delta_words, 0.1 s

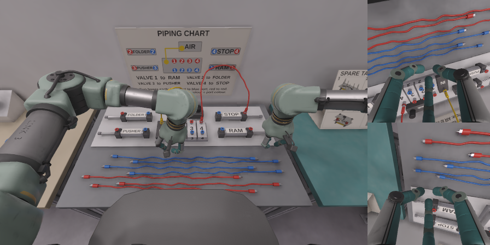R 343 522 331, 21 98 2, -88 18 44, 20, tips 0 -18 147, 16 9 147, -16 9 147. L -54 521 312, -19 98 3, -93 -17 -32, 21, tips 0 18 147, 16 -9 146, -16 -9 146. Base. Head 0 50. Camera 671, 0 77 64, 100 0 0

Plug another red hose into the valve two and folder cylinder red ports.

R left 25 down 1 near 43 tipnear 3 ccw 5 tipright 6 open 1t500500500i500500500m500500500 L left 61 down 1 near 30 tipnear 2 cw 4 tipleft 7 close 1t500500500i500500500m500500500 B500500500
